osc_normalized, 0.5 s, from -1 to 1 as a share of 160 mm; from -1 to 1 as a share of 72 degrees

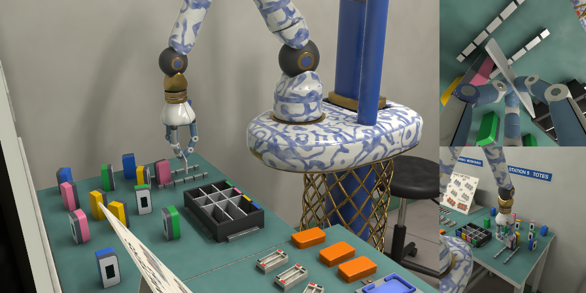R 408 -59 95, 0 0 -100, -34 94 0, 0, tips 0 -6 145, 8 5 146, -5 2 145. Base. Camera 791 946 553, -41 -83 -38, -89 46 -4

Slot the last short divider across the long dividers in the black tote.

[-0.037, 0.784, -0.002, 0.003, -0.003, -0.556, 0.36, 0.000, 0.000, 0.000, 0.000, 0.000, 0.000, 0.000, 0.000, 0.000, 0.000, 0.000, 0.000]
